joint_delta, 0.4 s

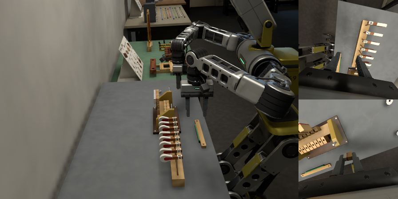R joints 102 44 -97 115 -81 88 -103, 388 -151 922, 0 -1 -100, -11 -99 1, 24. L joints 126 74 -105 123 -71 101 -40, 331 300 1002, 0 0 -100, 100 0 0, 48. Torso joints 339. Base. Camera 404 1253 1522, 9 -90 -43, -100 -7 -6

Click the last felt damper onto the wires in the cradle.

R521289512277544511910488 L500501500500500500500500 B500500500
